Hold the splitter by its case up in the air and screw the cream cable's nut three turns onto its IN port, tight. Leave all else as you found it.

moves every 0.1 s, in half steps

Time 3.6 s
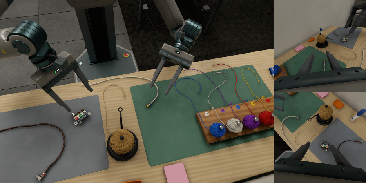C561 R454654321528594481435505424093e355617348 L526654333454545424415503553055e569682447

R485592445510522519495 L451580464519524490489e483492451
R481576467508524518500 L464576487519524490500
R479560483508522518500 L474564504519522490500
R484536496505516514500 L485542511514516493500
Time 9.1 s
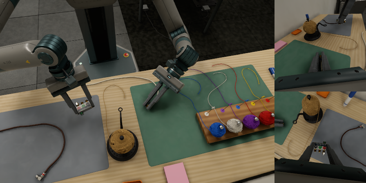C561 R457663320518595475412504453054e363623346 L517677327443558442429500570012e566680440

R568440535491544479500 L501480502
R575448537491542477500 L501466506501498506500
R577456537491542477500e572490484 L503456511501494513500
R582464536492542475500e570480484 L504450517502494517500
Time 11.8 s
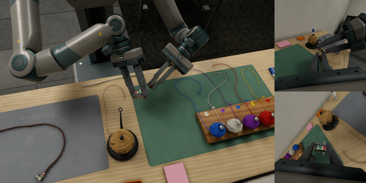C561 R509655330534569436432565533054e410633346 L519653338433539436425468559012e568682445

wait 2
L498498501
L496498499
L488494489e489500479
L480490481502500499500
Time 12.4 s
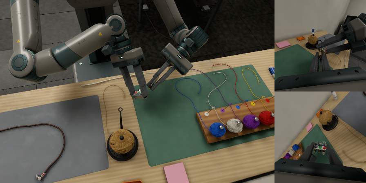C561 R509655330534569436432565533054e410633346 L518652337433539436425468559012e568682445

L478490478
L483492484
L490496489
L491496494
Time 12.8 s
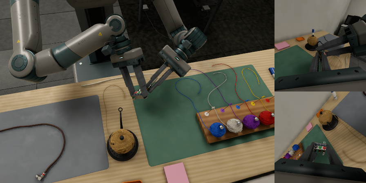C561 R509655330534569436432565533054e410633346 L516651334434540437425468558012e566681440

L493496494
L493496496
L495496497
L495496497
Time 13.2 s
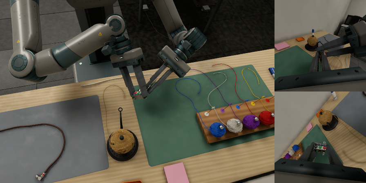C561 R509655330534569436432565533054e410633346 L516651333434540437425468558012e566681439

hold
hold
hold
L493496502
L493496504
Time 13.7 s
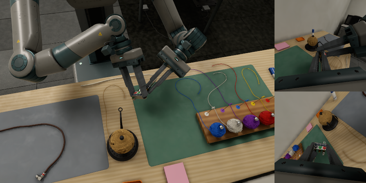C561 R509655330534569436432565533054e410633346 L515651333434540437425468558012e566680439

L493498504
L493500502
L496502501
L498502500
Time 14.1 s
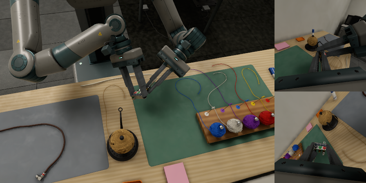C561 R509655330534569436431565533054e410633346 L515651333434540436425468558012e566681439

L499500498
L501498496
L500496498
L500494498
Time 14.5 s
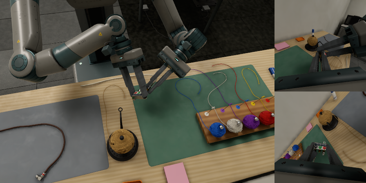C561 R509655330534569436432565533054e410633346 L516651333433540437426468559012e566681439

L500492500
L498492501
L495492503
hold
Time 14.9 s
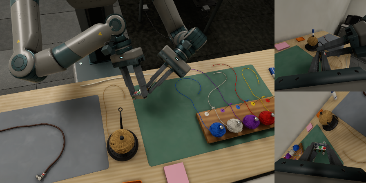C561 R509655330534568436432565533054e410633346 L516651333434540437425468558012e566680439

L493494502
L491496502
L492498498
L493498496498500501500
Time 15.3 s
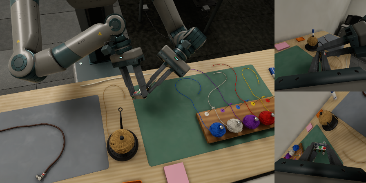C561 R509655330534568436432565533054e410633346 L515651333434540437425468558012e566680439

L495498495
hold
hold
hold
L495496503
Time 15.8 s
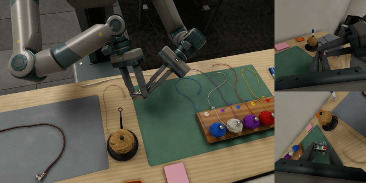C561 R509655329534569435432565534054e410633346 L515651333434540437425468558012e566680439

L495494505
hold
L497492503
L498494500
